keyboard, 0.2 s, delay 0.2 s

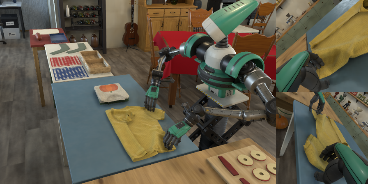R 133 778 1303, -2 100 -9, -27 -9 -96, 42, tips 15 19 125, 21 76 125, 4 76 125, -13 76 122, -28 78 109. L 206 779 957, -7 100 -2, 93 8 37, 42, tips 15 -19 125, 21 -76 125, 4 -75 125, -13 -76 122, -28 -79 110. Base. Camera 1596, 2 46 89, 100 -4 0

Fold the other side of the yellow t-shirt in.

R> r1 x21 thumb 1 12 -3 index -1 -7 -1 middle 0 -3 -1 ring 0 -2 0 little 0 -2 0 L> r1 x21 thumb 1 -12 -4 index -1 7 -2 middle 0 4 -2 ring 0 1 0 little 0 2 0
